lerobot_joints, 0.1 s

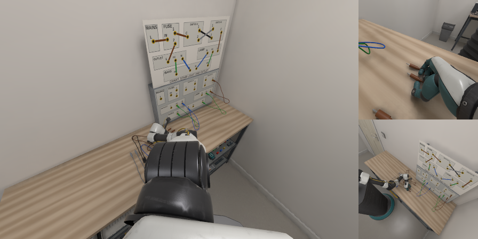R joints -11 46 61 36 -104 -156, 54 -648 -2, -30 -44 -85, -83 56 0, 11, tips 18 29 106, 17 65 108, 7 43 74, -10 40 66, -21 39 59. Torso joints 462. Base. Head -84 43. Camera -3 -89 750, 8 -73 -68, -99 -10 0
{"j1.pos": -10.5, "j2.pos": 46.5, "j3.pos": 60.6, "j4.pos": 35.7, "j5.pos": -104.2, "j6.pos": -156.0, "grip.pos": 11, "thumb_x.pos": 17.7, "thumb_y.pos": 28.5, "thumb_z.pos": 106.3, "index_x.pos": 17.5, "index_y.pos": 65.1, "index_z.pos": 107.7, "middle_x.pos": 6.5, "middle_y.pos": 43.3, "middle_z.pos": 74.3, "ring_x.pos": -9.6, "ring_y.pos": 40.3, "ring_z.pos": 66.4, "little_x.pos": -21.4, "little_y.pos": 38.9, "little_z.pos": 59.2, "t1.pos": 462.2, "forward.pos": 0.0, "left.pos": 0.0, "turn_left.pos": 0.0, "pan.pos": -84.1, "tilt.pos": 42.9}

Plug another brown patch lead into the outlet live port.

{"j1.pos": -10.0, "j2.pos": 45.9, "j3.pos": 59.8, "j4.pos": 34.9, "j5.pos": -103.9, "j6.pos": -156.3, "grip.pos": 4, "thumb_x.pos": 17.7, "thumb_y.pos": 33.5, "thumb_z.pos": 106.3, "index_x.pos": 18.4, "index_y.pos": 60.4, "index_z.pos": 107.7, "middle_x.pos": 6.5, "middle_y.pos": 43.4, "middle_z.pos": 74.5, "ring_x.pos": -9.6, "ring_y.pos": 40.3, "ring_z.pos": 66.5, "little_x.pos": -21.2, "little_y.pos": 38.9, "little_z.pos": 59.2, "t1.pos": 462.2, "forward.pos": 0.1, "left.pos": 0.0, "turn_left.pos": 0.0, "pan.pos": -83.9, "tilt.pos": 42.9}
